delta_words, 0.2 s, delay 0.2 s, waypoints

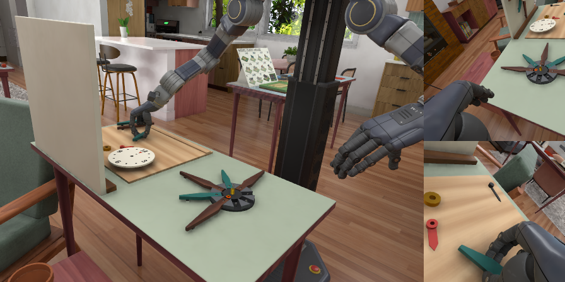R -244 413 1073, -2 100 -5, -96 0 29, 17, tips 15 30 124, 24 61 125, 6 62 125, -10 40 65, -21 39 59. L 308 233 516, -3 97 26, 99 0 13, 96, tips 15 12 123, 21 -106 124, 4 -106 125, -13 -107 122, -28 -104 102. Base. Camera 1217, 2 37 93, 100 -6 0

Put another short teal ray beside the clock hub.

R right 27 up 46 near 24 ccw 10 close 15t501515495i499491497m500495498r500500496l501500497 L right 1 near 1 tipaway 0 B500500500
